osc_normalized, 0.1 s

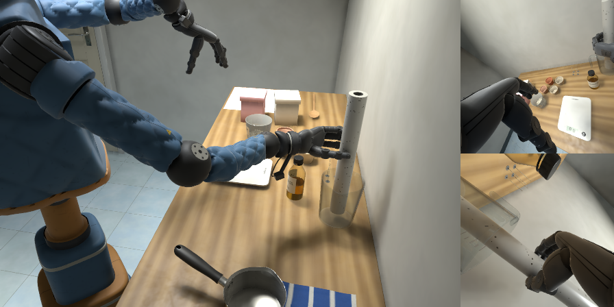R 695 -426 1140, 50 -86 0, 86 50 -3, 38, tips 17 17 124, 26 72 125, 6 72 125, -15 71 121. L 498 -26 1301, 0 0 -100, -100 0 0, 96, tips 17 13 122, 29 -106 123, 6 -107 125, -18 -107 121. Camera -22 -943 1641, 47 71 -53, 83 -55 0

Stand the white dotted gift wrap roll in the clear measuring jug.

[0.000, 0.001, -0.054, 0.000, 0.000, 0.000, 0.51, 0.000, 0.000, 0.000, 0.000, 0.000, 0.000, 0.000, 0.000, 0.000, 0.000, 0.000, 0.000, 0.000, 0.000, 0.000, 0.000, 0.000, 0.000, -1.00, 0.000, 0.000, 0.000, 0.000, 0.000, 0.000, 0.000, 0.000, 0.000, 0.000, 0.000, 0.000]
